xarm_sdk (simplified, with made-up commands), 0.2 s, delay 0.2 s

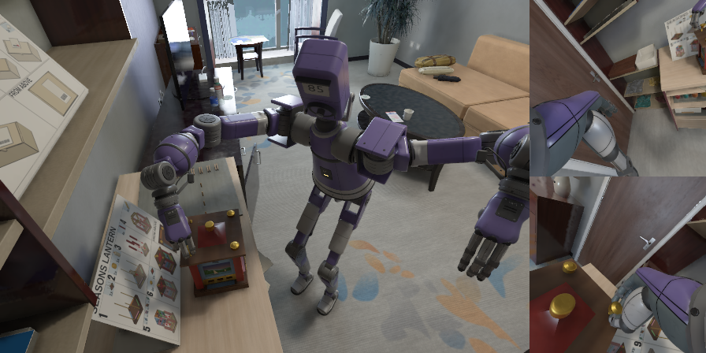R 646 -94 227, 1 1 -100, 41 91 2, 18, tips 15 32 123, 23 66 125, 6 64 124, -11 43 56. L 300 500 367, 0 0 -100, -100 0 0, 96, tips 15 12 123, 21 -106 124, 4 -106 125, -13 -107 122. Base. Camera 860 422 893, -57 -53 -63, -66 75 -4
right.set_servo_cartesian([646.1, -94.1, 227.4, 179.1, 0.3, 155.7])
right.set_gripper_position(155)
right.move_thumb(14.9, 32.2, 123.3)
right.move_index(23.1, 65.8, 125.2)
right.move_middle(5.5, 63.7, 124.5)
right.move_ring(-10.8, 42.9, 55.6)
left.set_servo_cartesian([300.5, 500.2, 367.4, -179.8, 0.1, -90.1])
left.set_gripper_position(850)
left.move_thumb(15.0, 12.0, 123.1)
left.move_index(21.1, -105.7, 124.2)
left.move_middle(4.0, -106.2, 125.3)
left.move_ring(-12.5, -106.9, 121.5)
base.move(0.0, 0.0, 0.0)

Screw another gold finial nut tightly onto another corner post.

right.set_servo_cartesian([646.2, -94.0, 225.4, 179.0, 0.4, 155.7])
right.set_gripper_position(23)
right.move_thumb(14.9, 49.2, 117.3)
right.move_index(21.5, 54.2, 121.9)
right.move_middle(5.3, 54.8, 120.9)
left.set_servo_cartesian([300.5, 500.1, 367.6, -179.8, 0.1, -90.1])
base.move(0.1, -0.1, 0.0)
